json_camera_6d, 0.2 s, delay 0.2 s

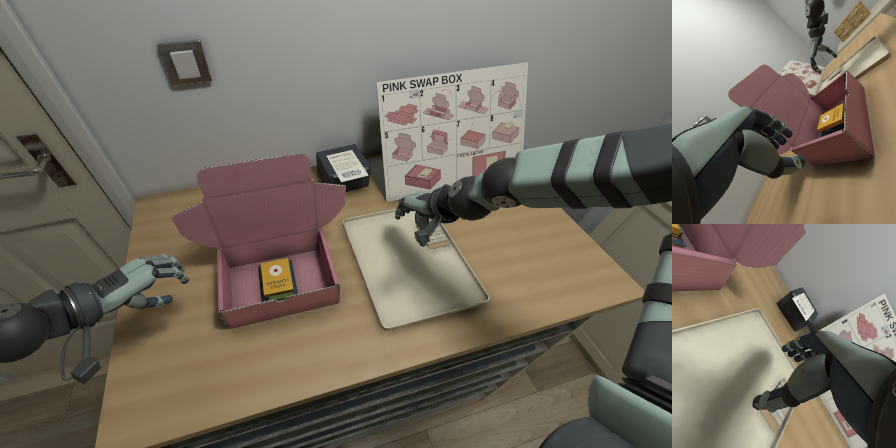R 162 9 710, 2 63 77, -46 -68 57, 73, tips 13 -2 105, 17 83 106, 3 85 105, -11 86 103. L -278 110 566, 32 29 90, -56 83 -7, 28, tips 12 -19 105, 18 -60 105, 3 -60 105, -10 -60 102. Base. Head -14 49. Camera 637, 0 -66 -75
{"right": {"position": [0.162, 0.009, 0.710], "rotation": [-0.889, 0.364, -0.278, -0.457, -0.684, 0.568], "gripper": 0.073, "thumb": [0.013, -0.002, 0.105], "index": [0.017, 0.083, 0.106], "middle": [0.003, 0.085, 0.105], "ring": [-0.011, 0.086, 0.103]}, "left": {"position": [-0.278, 0.110, 0.566], "rotation": [0.764, 0.481, -0.431, -0.559, 0.827, -0.067], "gripper": 0.028, "thumb": [0.012, -0.019, 0.105], "index": [0.018, -0.060, 0.105], "middle": [0.003, -0.060, 0.105], "ring": [-0.010, -0.060, 0.102]}, "base": [0.000, 0.000, 0.000], "head": [-0.250, 0.850]}

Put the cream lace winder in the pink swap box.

{"right": {"position": [0.172, 0.004, 0.727], "rotation": [-0.710, 0.578, -0.401, -0.703, -0.563, 0.434], "gripper": 0.063, "thumb": [0.013, 0.003, 0.105], "index": [0.017, 0.079, 0.106], "middle": [0.003, 0.080, 0.105], "ring": [-0.011, 0.081, 0.103]}, "left": {"position": [-0.278, 0.110, 0.566], "rotation": [0.764, 0.481, -0.431, -0.559, 0.827, -0.067], "gripper": 0.028, "thumb": [0.012, -0.019, 0.104], "index": [0.018, -0.059, 0.105], "middle": [0.003, -0.060, 0.105], "ring": [-0.010, -0.060, 0.102]}, "base": [0.000, 0.000, 0.000], "head": [-0.249, 0.850]}
